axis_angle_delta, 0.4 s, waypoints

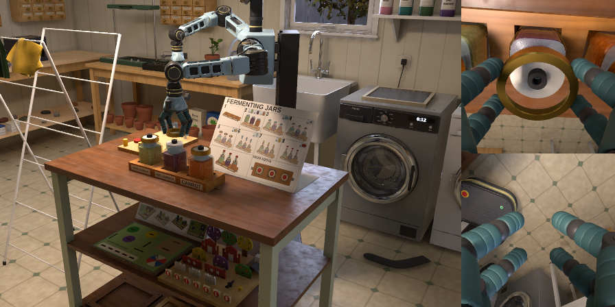R 475 -251 231, 0 0 -100, 39 -92 0, 22, tips 19 -19 131, 19 19 131, -19 19 131, -19 -19 131. L 334 600 180, 0 -1 -100, -89 45 0, 54, tips 19 34 131, 19 -36 131, -19 -38 131, -19 37 131. Base. Camera 25 2218 678, 6 -94 -34, -100 -7 1

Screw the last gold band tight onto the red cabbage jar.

right position: 0.0 0.0 0.0; gripper: 2.2; thumb: 0.0 -0.1 0.0; index: 0.0 0.0 0.0; middle: 0.0 0.0 0.0; ring: 0.0 0.0 0.0
left position: 0.4 0.8 -1.0; rotation: 0.53 -0.12 -0.84 0.1; gripper: 3.9; thumb: 0.0 -0.8 -0.1; index: 0.0 1.3 -0.2; middle: 0.0 1.5 -0.2; ring: 0.0 -1.4 -0.2
